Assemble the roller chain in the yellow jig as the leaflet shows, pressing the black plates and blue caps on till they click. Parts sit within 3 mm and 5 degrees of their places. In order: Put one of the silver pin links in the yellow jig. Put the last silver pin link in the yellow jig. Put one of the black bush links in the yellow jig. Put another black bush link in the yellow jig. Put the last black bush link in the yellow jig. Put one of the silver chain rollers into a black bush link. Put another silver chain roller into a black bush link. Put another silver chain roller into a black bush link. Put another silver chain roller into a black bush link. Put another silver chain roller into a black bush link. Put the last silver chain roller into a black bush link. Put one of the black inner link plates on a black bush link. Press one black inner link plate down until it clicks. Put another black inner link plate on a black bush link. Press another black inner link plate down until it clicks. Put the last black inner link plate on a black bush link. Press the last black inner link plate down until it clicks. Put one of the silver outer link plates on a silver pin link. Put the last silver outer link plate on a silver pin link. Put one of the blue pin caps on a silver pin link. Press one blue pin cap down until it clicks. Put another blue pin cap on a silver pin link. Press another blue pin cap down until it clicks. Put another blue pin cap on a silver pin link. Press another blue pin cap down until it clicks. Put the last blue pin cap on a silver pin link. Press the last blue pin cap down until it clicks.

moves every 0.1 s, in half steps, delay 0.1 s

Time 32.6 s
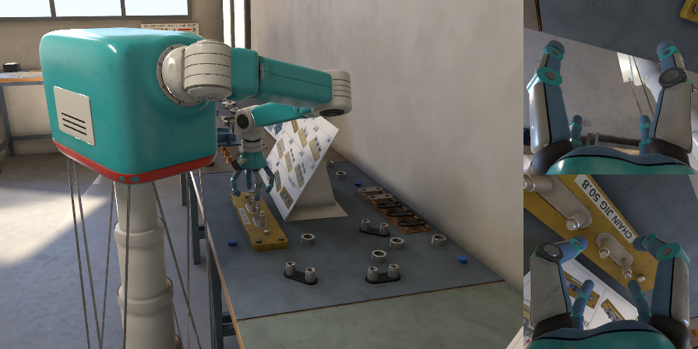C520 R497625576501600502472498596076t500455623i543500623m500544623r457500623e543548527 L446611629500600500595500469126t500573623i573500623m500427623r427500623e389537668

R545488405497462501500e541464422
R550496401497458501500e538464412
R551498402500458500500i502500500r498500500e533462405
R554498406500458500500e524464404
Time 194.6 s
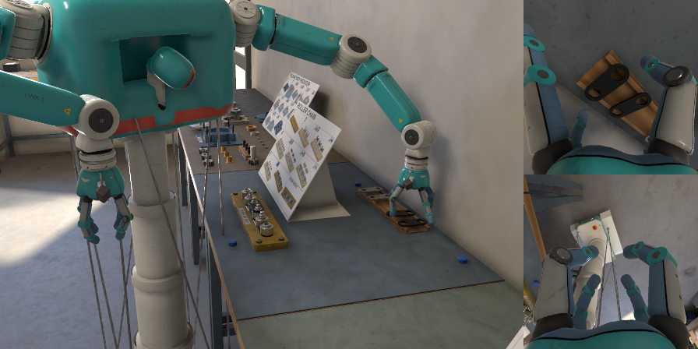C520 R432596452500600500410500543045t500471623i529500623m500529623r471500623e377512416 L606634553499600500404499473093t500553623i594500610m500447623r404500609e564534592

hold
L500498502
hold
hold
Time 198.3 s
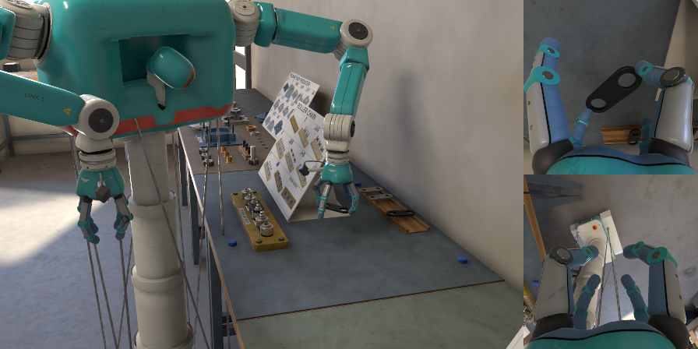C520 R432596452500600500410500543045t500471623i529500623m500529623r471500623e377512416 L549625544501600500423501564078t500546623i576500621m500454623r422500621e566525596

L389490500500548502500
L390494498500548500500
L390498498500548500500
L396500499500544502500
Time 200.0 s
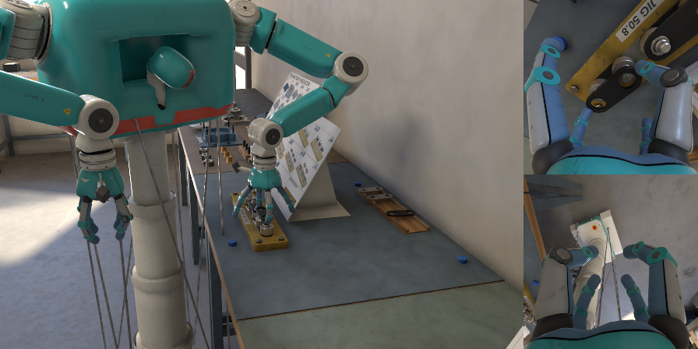C520 R432596452500600500410500543045t500471623i529500623m500529623r471500623e377512416 L505629542498600499477500597078t500546623i576500622m500454623r422500621e560545578

L500510502
L500508502
L500506502
L502504502
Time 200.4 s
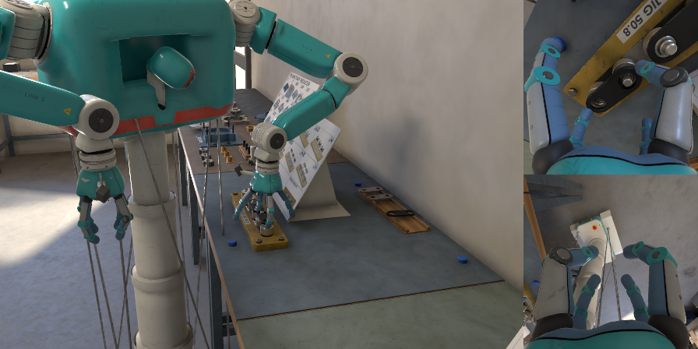C520 R432596452500600500410500543045t500471623i529500623m500529623r471500623e377512416 L505632542494600498477500597078t500546623i576500622m500454623r422500621e560545580

hold
hold
L496498500
L494498499
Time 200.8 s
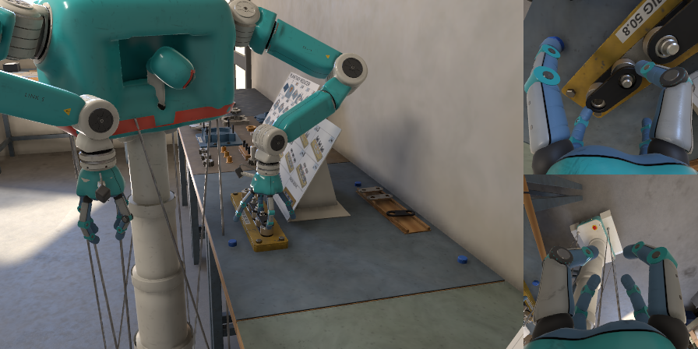C520 R432596452500600500410500543045t500471623i529500623m500529623r471500623e377512416 L505633542494600498477500597078t500546623i576500622m500454623r422500621e560545580

L494498499500500498500
L494498499500500496500
L496498502501500494500
L498498502501500492500
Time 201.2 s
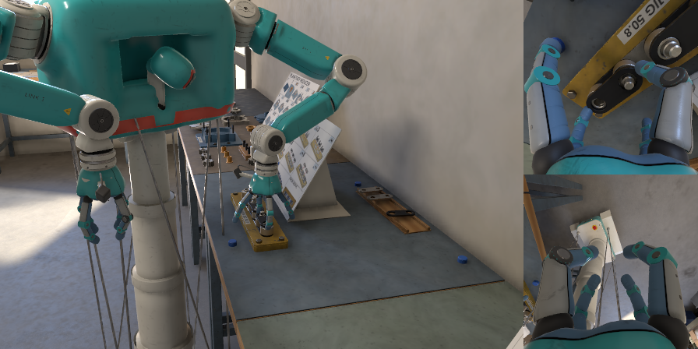C520 R432596452500600500410500543045t500471623i529500623m500529623r471500623e377512416 L505633541496600499477500597078t500546623i576500622m500454623r422500621e560547579

L500498502503500494500
L500498502502500496500
hold
hold
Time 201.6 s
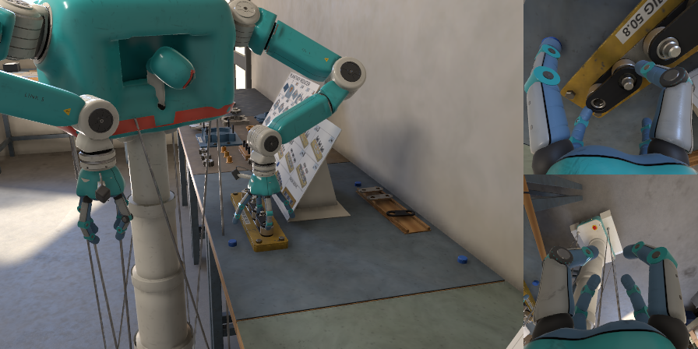C520 R432596452500600500410500543045t500471623i529500623m500529623r471500623e377512416 L505633542500600500477500597078t500546623i576500622m500454623r422500621e559548577

Lt500480496m500528493
Lt500493499m500510499
L500498500t500501500m500499500
Lt500502500m500498500
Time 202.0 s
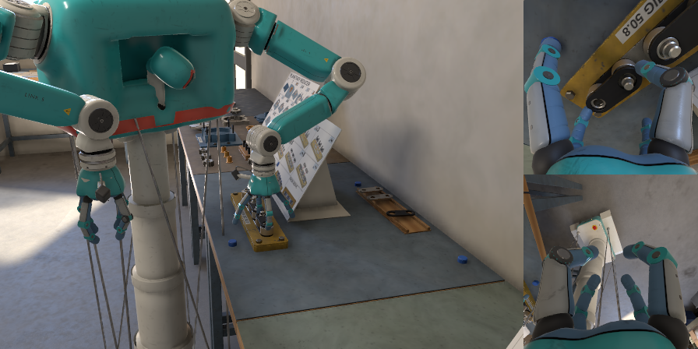C520 R432596452500600500410500543045t500471623i529500623m500529623r471500623e377512416 L505633542500600500477500597079t500546623i576500622m500454623r422500621e559548577

L500496500t500502500
L500490502
L502484502
L502484500t500505500i520500487m500496500r482500487
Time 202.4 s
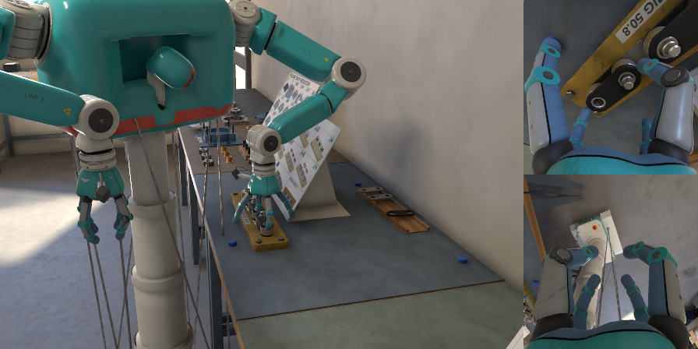C520 R432596452500600500410500543045t500471623i529500623m500529623r471500623e377512416 L505633542500600500477500597084t500549623i576500622m500452623r422500621e559548577

L500488500t500506500
Li518500488
Lt500503500
Lt500498500m500503500
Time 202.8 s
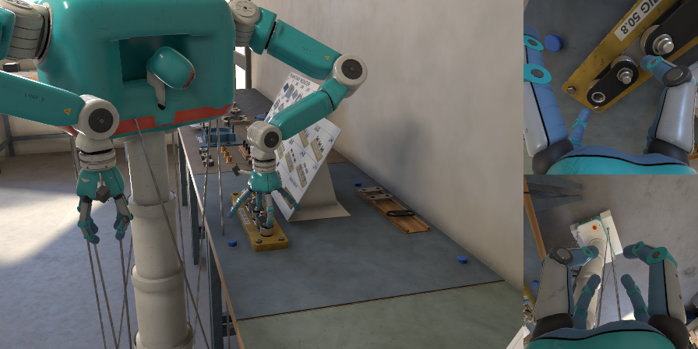C520 R432596452500600500410500543045t500471623i529500623m500529623r471500623e377512416 L505631542500600500477500597092t500554623i593500611m500448623r407500611e560546577

Lt500491500m500511500
Lt500488500
Lt500489500m500504500
Lt500497500m500500499
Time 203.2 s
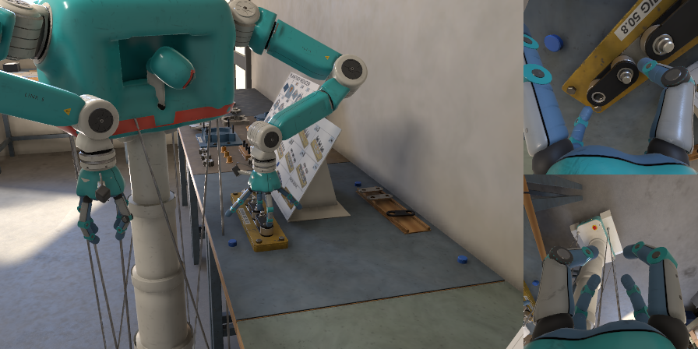C520 R432596452500600500410500543045t500471623i529500623m500529623r471500623e377512416 L505631542500600500477500597079t500547623i597500608m500455624r404500608e560546577

Li499500501m500509499r500500501
Lt500498500i499500500m500503500
Lt500491499i499500501m500512499r501500501
Lt500497500i500500499m500498500r501500500
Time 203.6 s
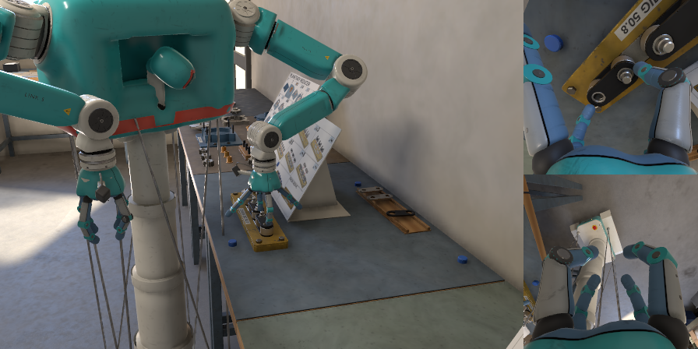C520 R432596452500600500410500543045t500471623i529500623m500529623r471500623e377512416 L505631542500600500477500597069t500544623i596500609m500461623r404500608e560546577

L500502500i503500498m500498500r500500499
L500506500r499500499
L498508502r499500500
L498510502i501500499r500500501
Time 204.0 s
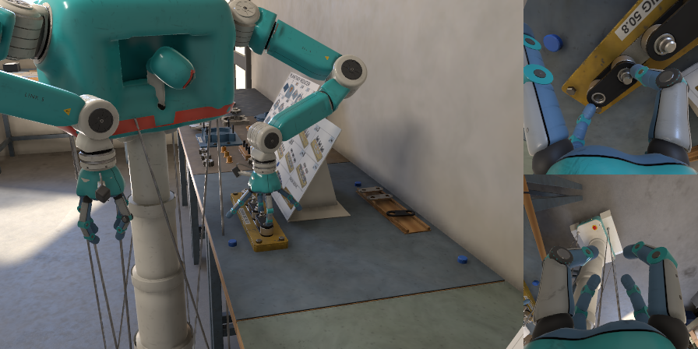C520 R432596452500600500410500543045t500471623i529500623m500529623r471500623e377512416 L505631541500600500477500597066t500540623i595500609m500461623r405500609e559547577

L498514502m500498501r500500501
L500518504m500497501
L500524504
L500528504m500496502r499500499
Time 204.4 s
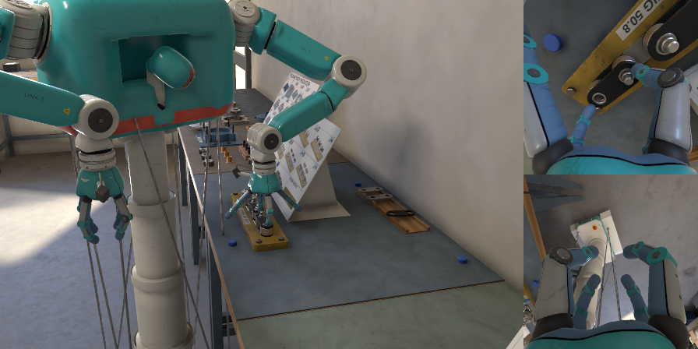C520 R432596452500600500410500543045t500471623i529500623m500529623r471500623e377512416 L505632541500600500477500597066t500541623i597500608m500462622r404500609e559547577

Lm500496503
Lm500495503
hold
Lm500494504
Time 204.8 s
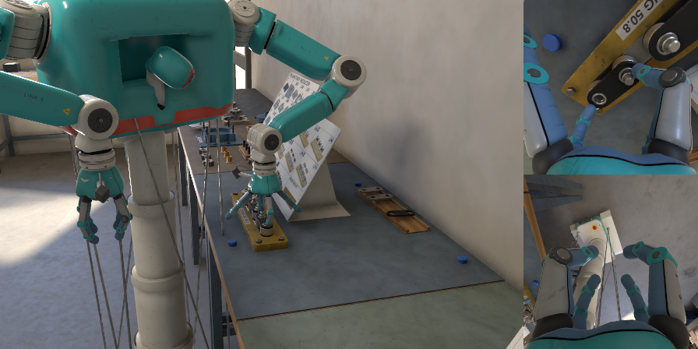C520 R432596452500600500410500543045t500471623i529500623m500529623r471500623e377512416 L505632541500600500477500597066t500541622i597500608m500462621r405500610e559547577

L497520506t500503502m500489504
L497498506t500504502m500487504
L502472500500498502500m500486503
L525456477500486500500t500502500m500487502
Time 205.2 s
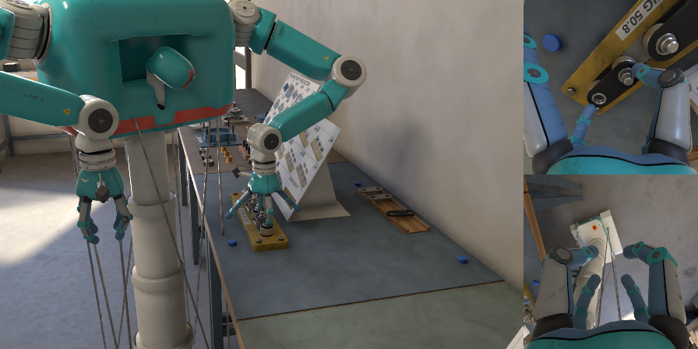C520 R432596452500600500410500543045t500471623i529500623m500529623r471500623e377512416 L505632542500600500477500597071t500543624i597500608m500459623r405500610e559547577

L549456459500472500500t500506499m500495499
L576474468500462500500t500509499m500496498
L598490489500456500500m500498498
L605496514500456500500m500499499
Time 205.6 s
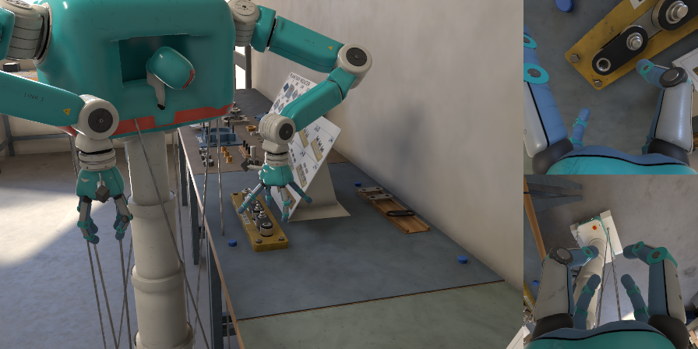C520 R432596452500600500410500543045t500471623i529500623m500529623r471500623e377512416 L515624535500600500459500591089t500549624i597500608m500447624r405500610e563538579

L601498531500458500500
L598502539500458500500
L598506541500460500500
L600510541500462498500
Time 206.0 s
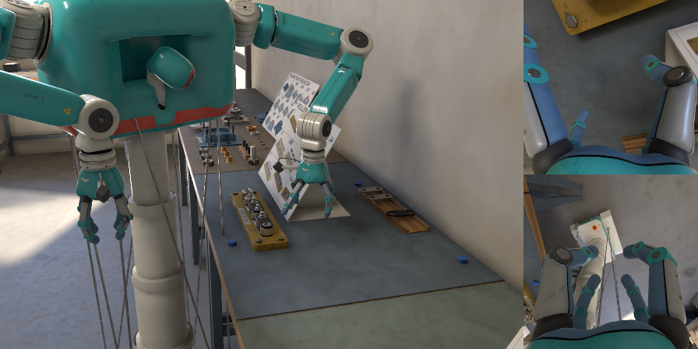C520 R432596452500600500410500543045t500471623i529500623m500529623r471500623e377512416 L538624541500600500432500573094t500554623i597500608m500446623r405500610e565529593

L598510541500460498500
L596510541500460500500e499476526
L598510541500462500500
L600510541500460498500
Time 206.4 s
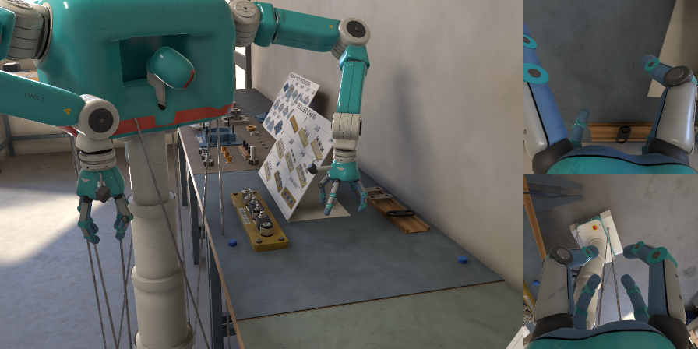C520 R432596452500600500410500543045t500471623i529500623m500529623r471500623e377512416 L560627550500600500413500549094t500554623i597500608m500446623r405500610e565523602

L598510541500460498500
L598512541500460500500
L600512541500460500500
L598510541500462498500
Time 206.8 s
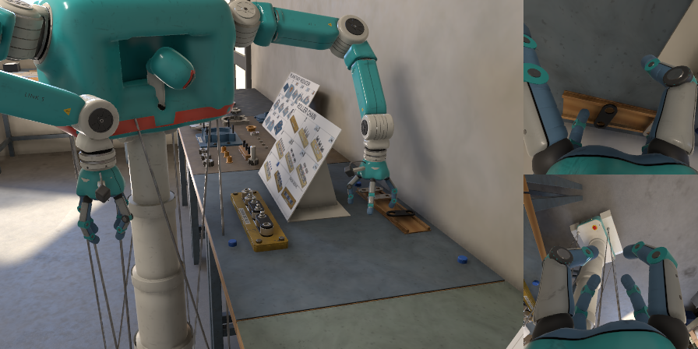C520 R432596452500600500410500543045t500471623i529500623m500529623r471500623e377512416 L582630559500600500402500521094t500554623i597500608m500446623r405500610e564523605

L594512541500462498500
L573518532500470498500
L548524521500480500500
L525516511500490500500
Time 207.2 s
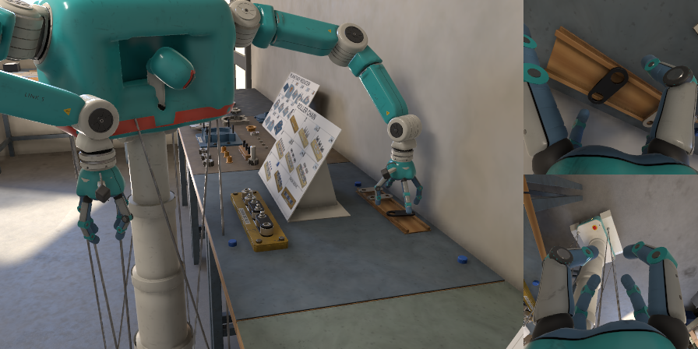C520 R432596452500600500410500543045t500471623i529500623m500529623r471500623e377512416 L601633567500600500400500494094t500554623i597500608m500446623r405500610e564529603

hold
L500496502500500498500
hold
hold
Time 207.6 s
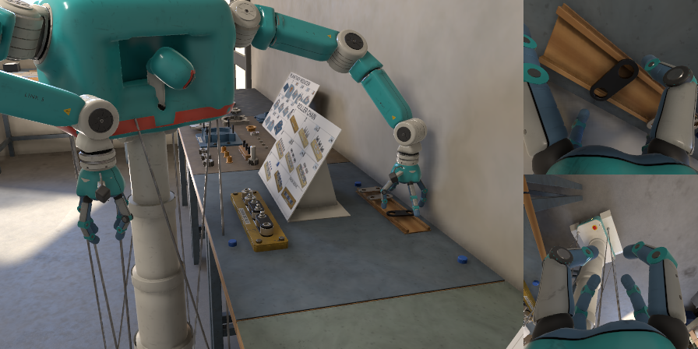C520 R432596452500600500410500543045t500471623i529500623m500529623r471500623e377512416 L604635569500600500401500489094t500554623i597500608m500446623r405500610e563532602

L498510502500502500500
L498522502
L498528502500502500500
L498524502
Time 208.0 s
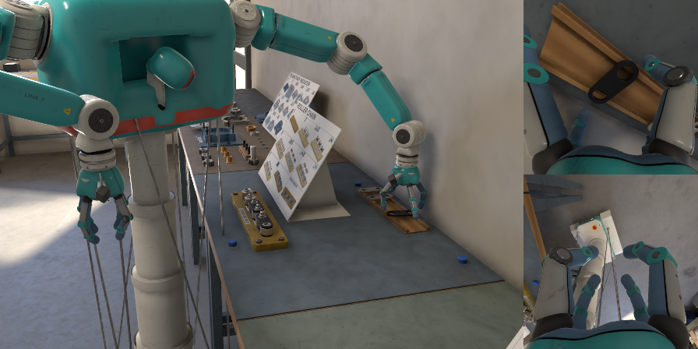C520 R432596452500600500410500543045t500471623i529500623m500529623r471500623e377512416 L604638569500600500401500490094t500554623i597500608m500446623r405500610e563534601

L498514502
hold
hold
Lt500494500m500504500
Lt500487500m500511500
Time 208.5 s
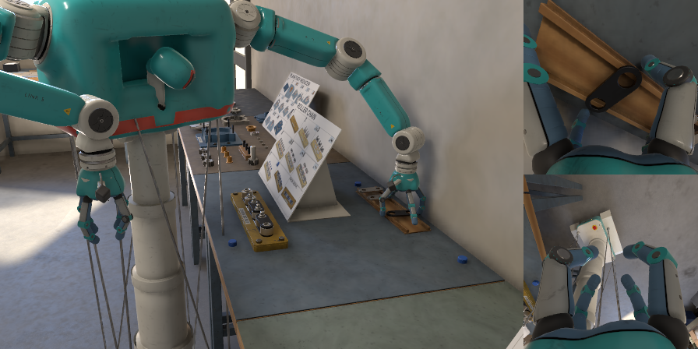C520 R432596452500600500410500543045t500471623i529500623m500529623r471500623e377512416 L604642569500600500400500491094t500554623i597500608m500446623r405500610e562537599

Lm500511500
Lt500501500m500502500
Lt500495499i497500503m500513499r501500500
Lt500485497i495500504m500526495r503500502
